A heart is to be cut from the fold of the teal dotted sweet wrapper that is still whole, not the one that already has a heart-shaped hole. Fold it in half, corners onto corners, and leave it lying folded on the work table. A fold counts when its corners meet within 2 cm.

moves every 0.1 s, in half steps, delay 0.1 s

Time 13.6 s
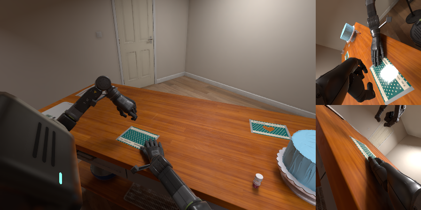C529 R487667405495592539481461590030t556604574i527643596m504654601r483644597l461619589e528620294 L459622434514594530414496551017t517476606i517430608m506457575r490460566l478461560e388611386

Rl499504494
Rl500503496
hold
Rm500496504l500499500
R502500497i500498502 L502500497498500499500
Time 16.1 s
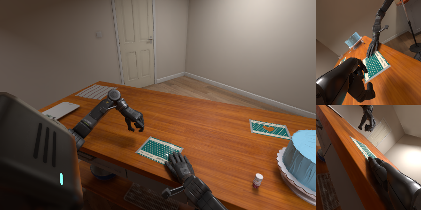C529 R516667379494592539481461590030t556604574i526643596m504653601r483644597l461621588e556619268 L468640428523596486418527550017t517476606i517430608m506457575r490460566l478461560e401621388

Rm500495505
R501500496 L502498494500500503500
R501496496 L506502492502500504500
R501488498m500496505 L511506489505500506500
R499480502498496499500m500496506 L515508484506498509500
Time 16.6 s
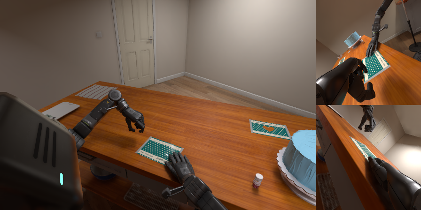C529 R517667379494592539482461590029t556604574i526642597m504652602r483644597l461621588e557619268 L469640427521597487417525550017t517476606i517430608m506457575r490460566l478461560e401621388

R494480508500486500500i500501500 L517510481507498510500
R485484516500476500500i500502499m500502499 L520512477509498512500
R474494518499470502500m500504496 L519514479509498512500
R482494517499474502500m500504496 L515510484506498509500
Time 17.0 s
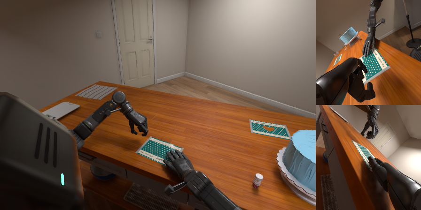C529 R514664382490592537471461588029t556604574i526644597m504651605r483644597l461621588e557610272 L472643424513599493415515550017t517476606i517430608m506457575r490460566l478461560e401622387

R505490519503484500500i501501498m500503496e440356578 L511508486504498508500
R515488519504488498500e435406561 L510508487504498508500
R496500512499480502500i500501499m500502497e436456554 L510510487505500506500
R488500516499474502500i500499501m500502498e437482550 L510512490505500506500
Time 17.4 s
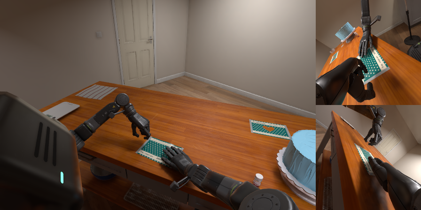C529 R514663386485592537459460582030t556604574i527644596m504652604r483644597l461621588e547584287 L474646422507600496413508549017t517476606i517430608m506457575r490459566l478461560e401623387

R486506512499480502500e457506533 L507514490504500505500
R490512507500490500500e479520517 L505514494504500505500e507508498
R494516501m500501498e495524506 L505512494504500505500
R497516498e500524503 L505512494502500504500
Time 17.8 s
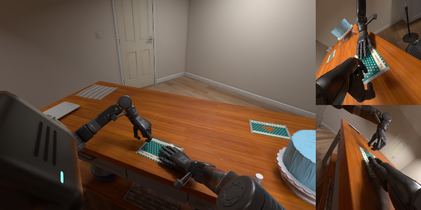C529 R512665389481592534450461577030t556604574i527643597m504654601r483644597l461621588e539583293 L476650421503600499413503550017t517476606i517430608m506457575r490459566l478461560e402624387

R500512497500500500500m500499500e503520500 L504508495502500504500
R500508497m500499501e504518498 L501506496
Re499508502 L500502497502500501500
Rr500500501l500499500
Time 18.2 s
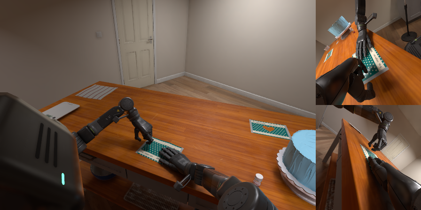C529 R511667389480592534450460577031t556604574i527644596m504655600r483645597l461621587e540587293 L476652421501600499413501550017t517476606i517430608m506457575r490459566l478461560e403625387

Rm500498502
hold
Ri500499502m501498502l499502497
hold
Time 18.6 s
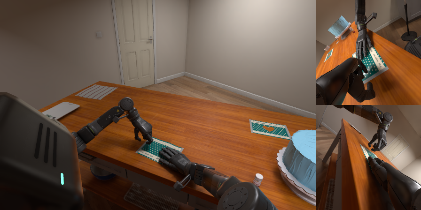C529 R511667389480592535450460577030t556604574i527644596m504654601r483645598l461620589e540587293 L476652421501600500413501550017t517476606i517430608m506457575r490459566l478461560e403625386

Rm501499502l499503496 L500498497
Ri500499500m501498503l499504495 L500500497
Rl499504494 L501504498
Ri499498502l499503496 L501508498498502499500
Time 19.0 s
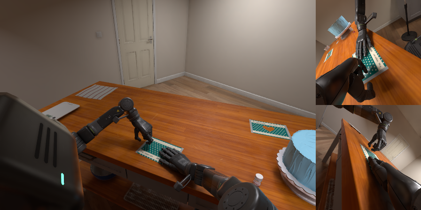C529 R511667389480592535450460577030t556604574i527644596m504654601r483645597l460622587e540587293 L476652421501600500413501550017t517476606i517430608m506457575r490459566l478461560e403625386

Rm500498503 L503510500
Ri499499500 L503512500500502497500
L503510500500502497500
Ri500500499m501500500 L501506498500502497500
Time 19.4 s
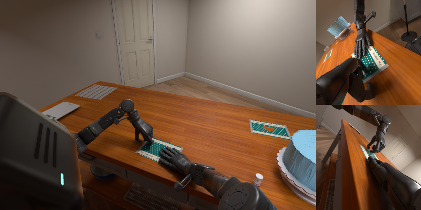C529 R511667389480591535450460576030t556604574i527643597m504654602r483645598l460623586e540588293 L477655421502600499414502551017t517476606i517430608m506457575r490459566l478461560e403626386

Ri500500499m500499501 L501502498
Ri500500499m500500499
Ri500500498
Ri500502495m500499500
Ri500503494m500499500
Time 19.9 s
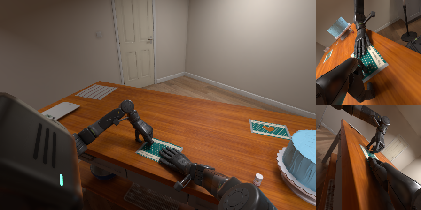C529 R511667389480591535450459576030t556604574i527643597m504653602r483645598l460623586e540588293 L477655421503600499414503551017t517476606i517430608m506457575r490459566l478461560e404626386

Ri500503494m500499500
Ri500499501m500499500
Rm500499500 Lt500497500i500503500
Ri500498504m500498501 L502500497t501495500i501505500
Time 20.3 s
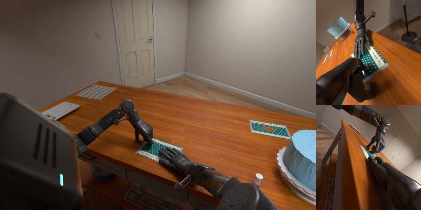C529 R511667389480591535450459576031t556604574i527646592m505654602r483645598l460623585e540588293 L477655421503600499414503551017t517476606i517430608m506457575r490459566l478461560e404626386

Ri500498503m500500498 L504500495
Ri500499502m500501497 L505500494i501505500
Rm500500497l500502498 L505500494i500505500
Rm499502495 L505500494t500499500i500505500
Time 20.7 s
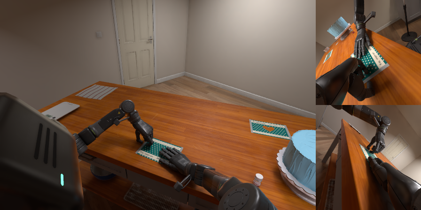C529 R511667389480591535450460576030t556604574i527644596m505654602r483645598l460623585e540588293 L478655421503600499414503551010t517471606i518435607m506457574r490460566l478461560e404627386

Rm499503493 L505500494t500498500i500505500
Rm500501498l500499500 L505500494t500497501i501504501
Rm500500501l500499501 L505498494t500496501i501504501
Rm500497506l500499502 L504498495t500496500i501504500
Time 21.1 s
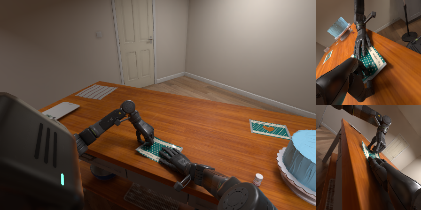C529 R511667389480592535450460577032t556604574i527645595m504657596r483645597l460624584e540588293 L479655420503600499414503551005t518469606i518441607m506457574r490459566l478461560e404627386

Ri500498503m500499503 L504498495t500496500i500505500
Rm500498504 L504498495t500496500i500505500
Ri500497503r499499501 L505496494t500496500i500505500
Ri500498502l500500499 L504496495t500496499i501505499
